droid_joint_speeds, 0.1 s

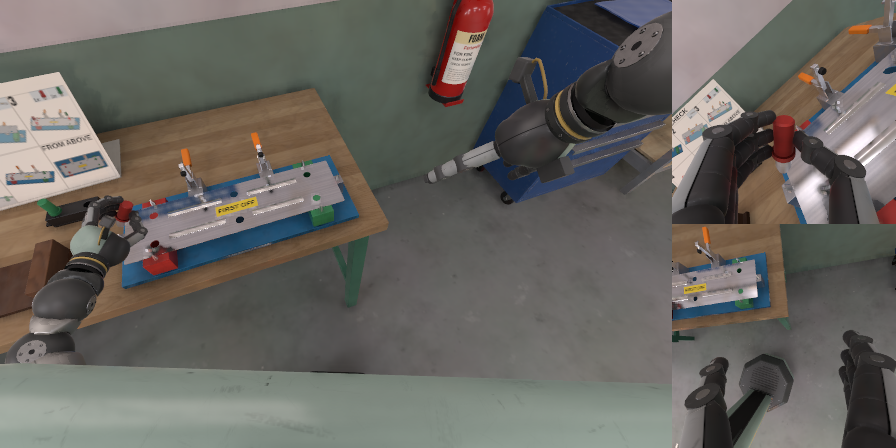R joints 121 64 -94 138 -77 9 -121, 453 -207 365, 37 23 -90, 34 -93 -10, 126, tips 0 -75 145, 23 74 147, 0 74 147, -23 74 147. L joints -20 1 46 120 -40 -20 72, 486 485 168, 95 15 -26, -5 -76 -64, 17, tips 0 18 143, 23 -18 146, 0 -17 146, -23 -19 146. Torso joints 811. Base. Camera 123 2 704, 54 2 -84, 3 -100 0

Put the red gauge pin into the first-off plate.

[0.00, 0.00, 0.00, 0.00, 0.00, 0.00, 0.00, 0.00, 0.000, 0.000, 0.000, 0.000, 0.000, 0.000, 0.000, 0.000, 0.000, 0.000, 0.000, 0.000, -0.06, -0.03, 0.22, -0.29, -0.47, 0.75, 1.11, 0.98, 0.000, 0.000, 0.000, 0.000, 0.000, 0.000, 0.000, 0.000, 0.000, 0.000, 0.000, 0.000, 0.000, 0.000, 0.000, 0.00]
